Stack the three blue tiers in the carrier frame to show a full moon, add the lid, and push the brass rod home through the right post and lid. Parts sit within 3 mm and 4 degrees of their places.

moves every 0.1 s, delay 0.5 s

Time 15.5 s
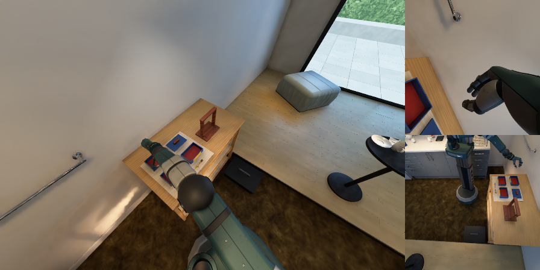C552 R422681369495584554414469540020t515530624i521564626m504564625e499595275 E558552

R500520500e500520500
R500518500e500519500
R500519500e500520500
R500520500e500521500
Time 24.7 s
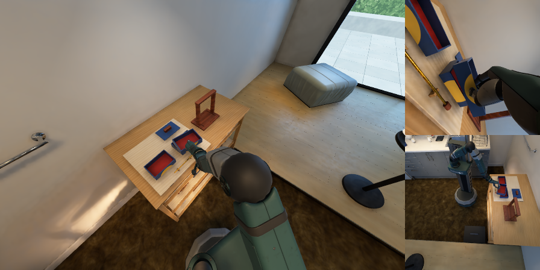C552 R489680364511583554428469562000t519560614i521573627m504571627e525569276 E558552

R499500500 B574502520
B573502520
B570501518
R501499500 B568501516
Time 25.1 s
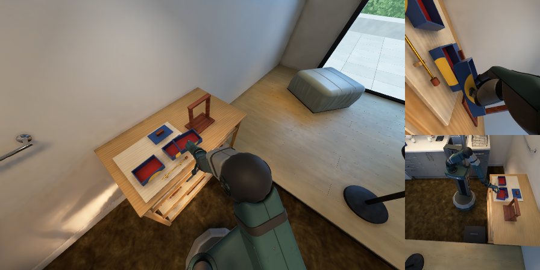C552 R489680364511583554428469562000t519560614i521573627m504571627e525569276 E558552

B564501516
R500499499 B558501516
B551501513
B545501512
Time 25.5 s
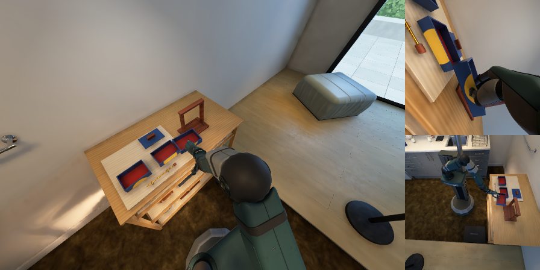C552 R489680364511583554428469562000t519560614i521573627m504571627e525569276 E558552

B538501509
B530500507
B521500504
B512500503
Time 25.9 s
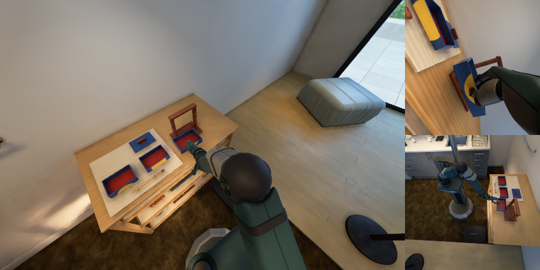C552 R489680364511583554428469562000t519560614i521573627m504571627e525569276 E558552

hold
hold
hold
hold
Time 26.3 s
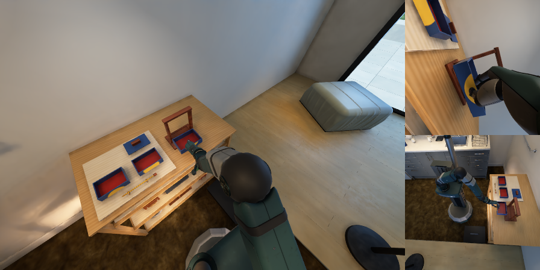C552 R489680364511583554428469562000t519560614i521573627m504571627e525569276 E558552

hold
R501508505500500499500
R501516509500500498500
R500517510
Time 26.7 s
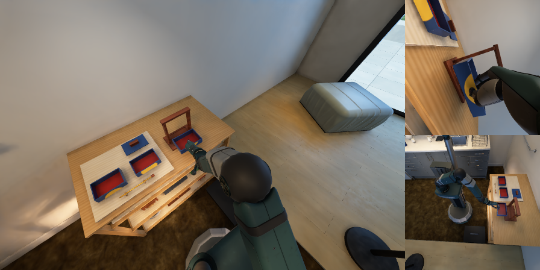C552 R489680364511583554428469562000t519560614i521573627m504571627e525569276 E558552

R497512509
R491512514501499500500
R484514523500499500500
R479512530499499500500
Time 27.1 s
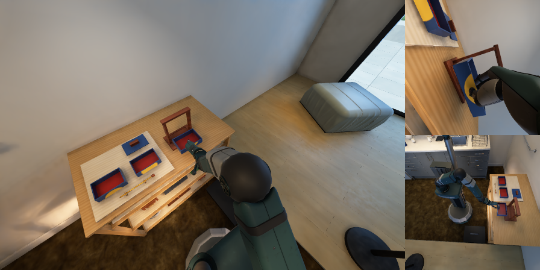C552 R489681365512583554428469562000t519560614i521573627m504571627e525570277 E558552

R477505531499498499500
R478500529499498499500
R480499526
R482500523500499500500
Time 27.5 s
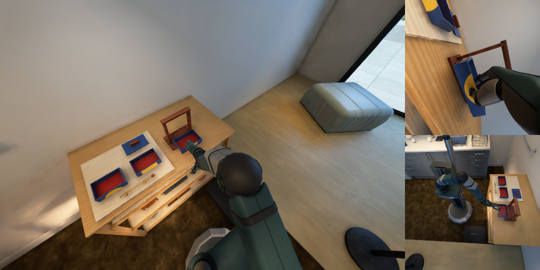C552 R488687370513583554427471562000t519560614i521573627m504571627e523577281 E558552

R485501518500499500500
R490500510
hold
hold
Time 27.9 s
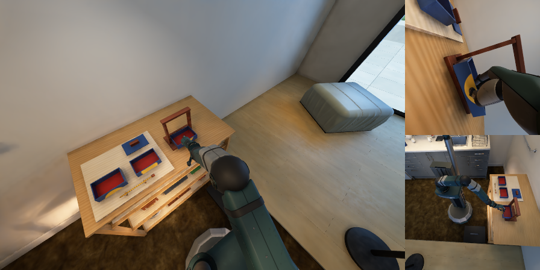C552 R479691382513584553426473561000t519560614i521573627m504571627e520587285 E558552

hold
R501500500
hold
hold
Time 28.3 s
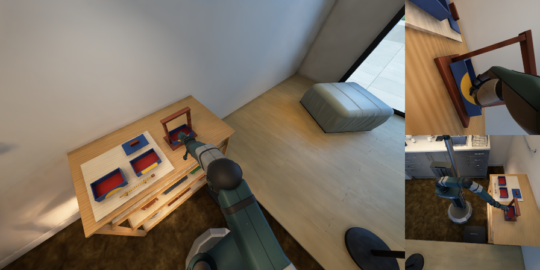C552 R473691390513584552425474560000t519562613i521573627m504571627e519595286 E558552

R501500502500500499500
R502499504501499499500
R502499504501500499500
R501500503
R501502501501500501500
R501504500503501502500
R501505500503501502500
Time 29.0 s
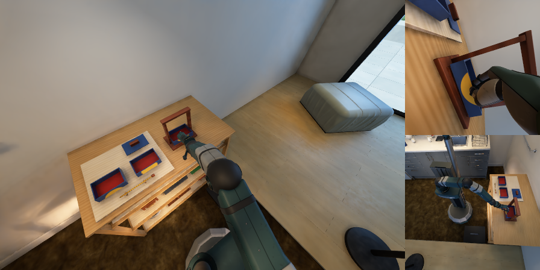C552 R473691390512584553425474560000t519562613i521573627m504571627e518595287 E558552

R501504500503501502500
R501503500
hold
hold
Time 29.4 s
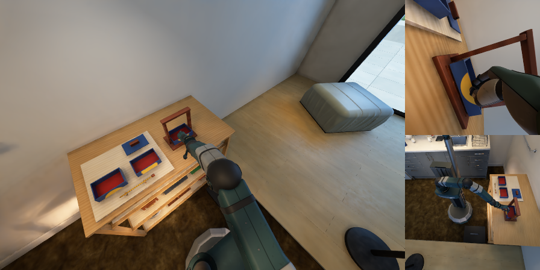C552 R473691391513583554424473560000t519562612i521573627m504572628e518596287 E558552

R500500500
hold
hold
hold
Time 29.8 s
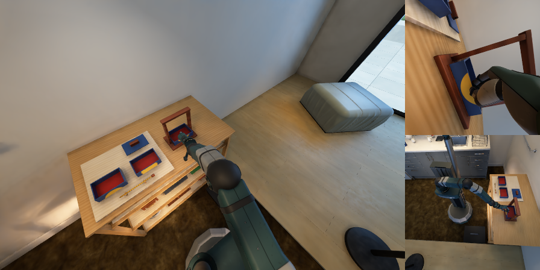C552 R473693391511582557426468559000t519562613i521573627m504572628e518597287 E558552

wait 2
Rt500497503i500496500m500496499
Rt501500500i500499500m500499500
R501501500t500498500i500502500m500502500
Rt500498499i500505499m500505499
Rt498480506i500509499m500509499
Rt497463509i500509498m500511498
Rt497466509i500502499m500503499
Rt498477505i500497500m501497499
Rt499489502i500496500
Rt500494501i500497500
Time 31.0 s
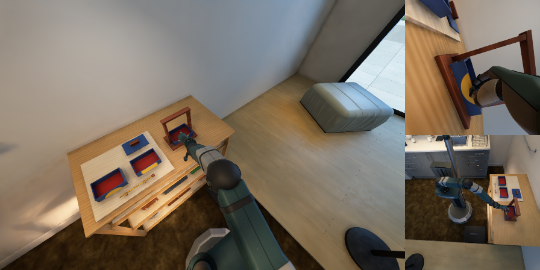C552 R474693391511582557426468559000t519559613i521575627m504574627e518597287 E558552

R500494500m500498500
R500485500t500498500
R503477496
R510475488
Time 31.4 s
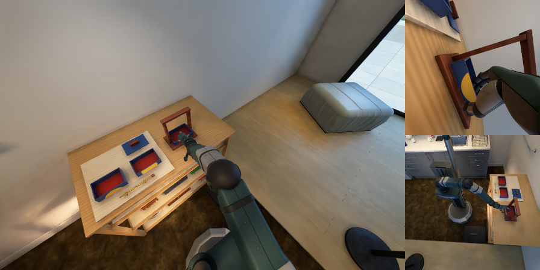C552 R474693391511582557426469559043t516523624i521581626m504581626e519597287 E558552

R515480476
R516488462499500500500
R504494457498499501500
R482498459498496501500
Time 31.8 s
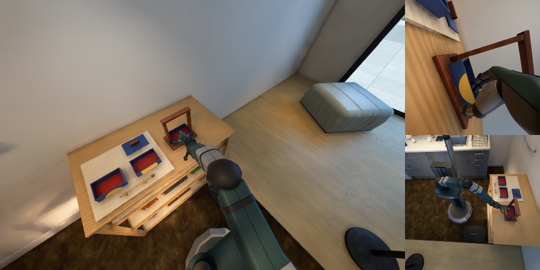C552 R474691391511582557426469559046t515517625i521578626m504577626e519595287 E558552

R464500463498494501500
R457501464497493502500
R458500465497493502500
R459500466498493502500
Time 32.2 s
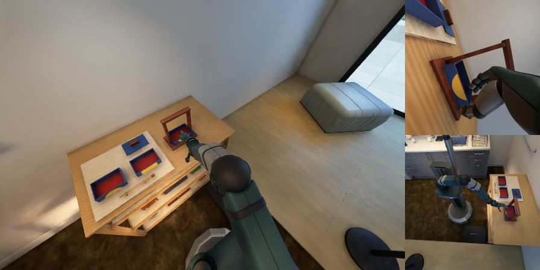C552 R479683382511582557426468559046t515517624i521578626m504577626e521582282 E558552

R463499471498493501500
R470500477498495501500
R481500484499497501500
R491500492
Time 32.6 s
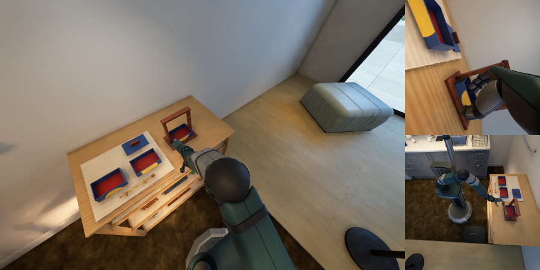C552 R467682366505583555422468555046t515517624i521578626m504577626e516575276 E558552

hold
hold
hold
hold
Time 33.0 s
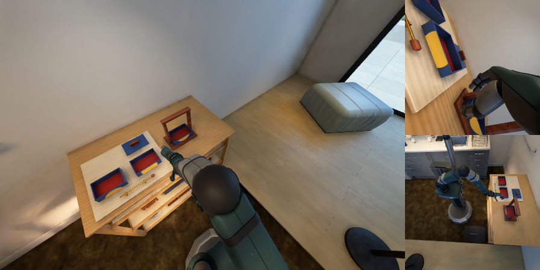C552 R453682354499585553418469548046t515517624i521578626m504577626e510574272 E558552

hold
hold
R501501500
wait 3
B497500498
B488500495
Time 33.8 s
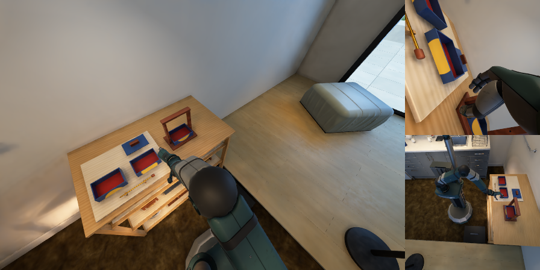C552 R450682352497585552418468547046t515517624i521578626m504577626e509574271 E558552

B474500490
B460500486
B449501481
B441501478
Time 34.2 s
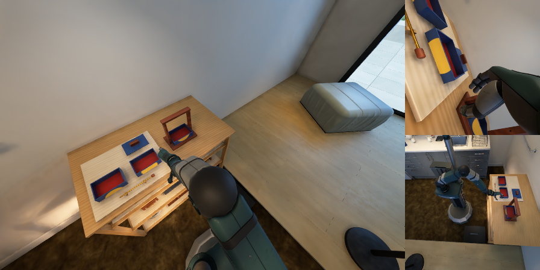C552 R450682352497585552418468547046t515517624i521578626m504577626e509574271 E558552

R501499501 B436501477
B434501477
R500500500 B436501476
B442501479
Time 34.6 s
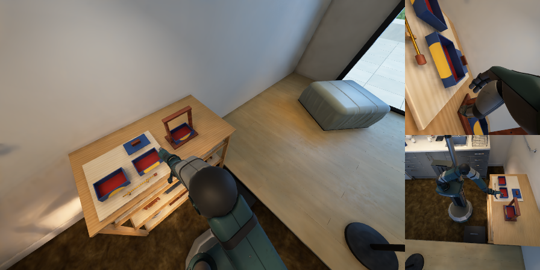C552 R450682352497585552418468547046t515517624i521578626m504577626e508574271 E558552

B450501482
R500500500 B461501486
B474501491
B489500497
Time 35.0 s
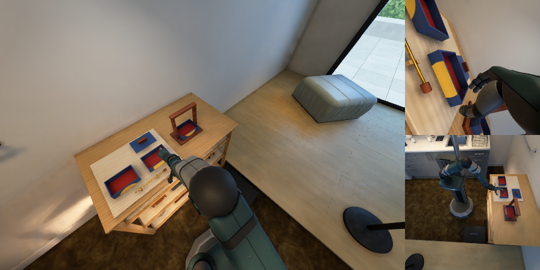C552 R451682352497585553418468547046t515517624i521578626m504577626e509574271 E558552

hold
hold
R501510503501500500500t500511500i500489500m500489500 B499500500
R501520504t500512500i500488500m500487500
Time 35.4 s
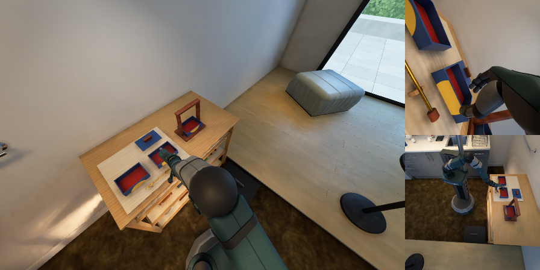C552 R451682352497585553418468547046t515517624i521578626m504577626e509574271 E558552

R502525504501500499500t500504500i500494500m500496500
R502522503t501510498i500493498m500496498
R502520500t500503500i500497500m500498500
R500517499t501510497i499492498m500494498
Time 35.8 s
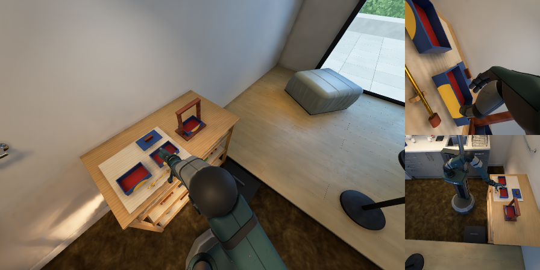C552 R450682352497585552418468548046t515517624i521578626m504577626e508574271 E558552

R500510500t502522492i499484495m500490497
R500504500t500504499i500497499m500499499
Rt500507498i500496499m500498500
Rt498487504i501508502m500505502
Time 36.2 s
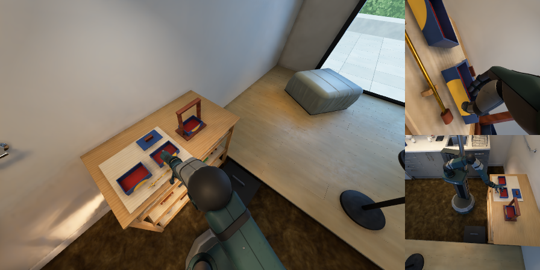C552 R451691354498584554418468547025t515527624i521567625m504567625e507581274 E558552

Rt498486504i501509503
Rt499486503
Rt500497501i500501501
hold
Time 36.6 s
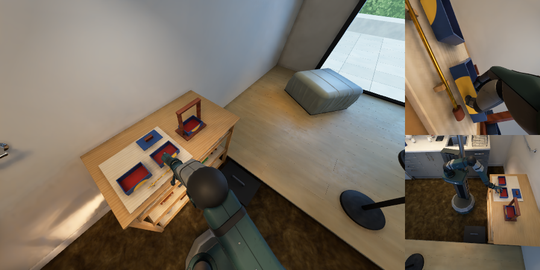C552 R451696354498584554418468547003t517540621i521557623m504559623e506585276 E558552

Rt500510499i499498499
Rt503527493
Rt504527492
Rt504520493
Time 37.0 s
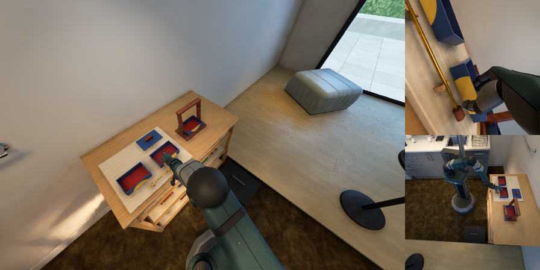C552 R451696354498584554418468547023t515527625i522566626m504564625e506585276 E558552

Rt504519491
Rt504521489
Rt504522486
Rt503521485
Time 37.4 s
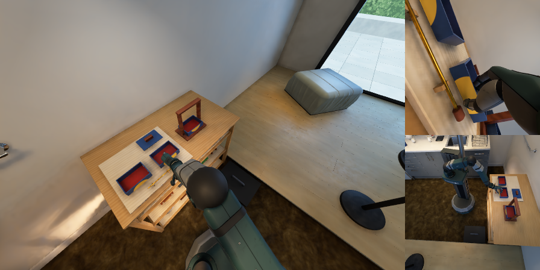C552 R451696354498584554418468547011t515538623i521564625m504564625e506585276 E558552

Rt502517486i500493499m500496499
Rt501513489
hold
hold
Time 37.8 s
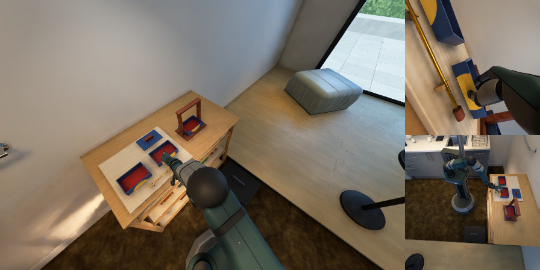C552 R451696354498584554418468547000t519556618i521569626m504568626e506585276 E558552

R501490498
R503481497
R504472496501500500500
R506468495
